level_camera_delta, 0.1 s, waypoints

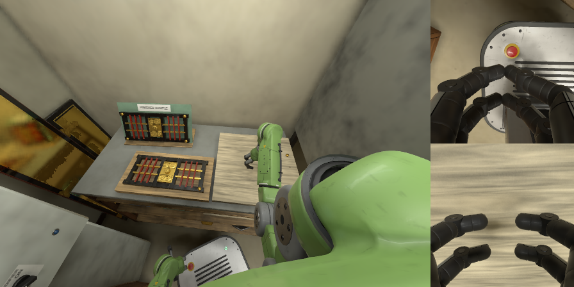R 213 665 394, -1 100 0, -99 -1 11, 26, tips 19 -21 131, 18 21 131, -18 21 131, -18 -21 131. L -194 1005 -18, 0 100 0, 92 0 38, 0, tips 18 9 146, 18 -4 146, -18 -6 146, -18 7 146. Base. Head -22 50. Camera 1497, 0 77 64, 100 0 0

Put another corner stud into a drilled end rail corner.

R578500525501501499499t500500500i500500500m500500500r500500500 L500500500t500498499i500503498m500504499r500496499 B500500500 E504500
